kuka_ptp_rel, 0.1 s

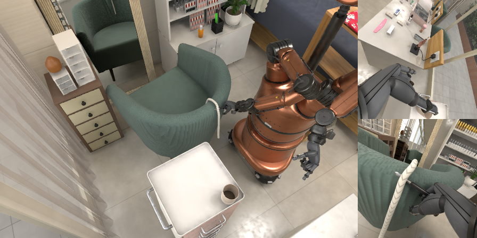R joints -73 92 -50 128 0 9 154, 373 -151 706, 45 -10 -89, -14 -99 4, 0, tips 12 30 105, 19 38 45, 4 37 42, -10 36 44. L joints 23 -8 7 135 64 -27 54, 438 387 1049, 98 4 -20, 17 -71 68, 61, tips 13 11 103, 13 -89 104, 5 -36 62, -8 -34 56. Torso joints 26. Camera 1000 491 1971, -25 -49 -84, -87 49 -3

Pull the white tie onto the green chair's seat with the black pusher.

R: PTP_REL {A1 0.98, A2 -2.27, A3 -0.29, A4 0.81, A5 -0.20, A6 -0.49, A7 -0.76}
R: GRIP(0.3)
L: GRIP(61.0)
